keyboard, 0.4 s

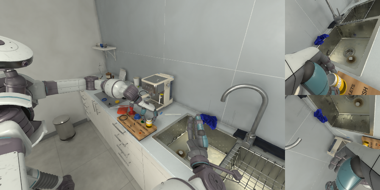R 220 372 465, 10 -70 70, 3 71 70, 36, tips 21 30 153, 34 86 155, 9 86 155. L 17 602 774, -1 100 0, -100 -1 -7, 36, tips 21 -29 153, 34 -85 155, 9 -85 154. Base. Camera 696, -2 45 89, 100 5 0

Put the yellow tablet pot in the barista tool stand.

L> a1 f10 i1 x15
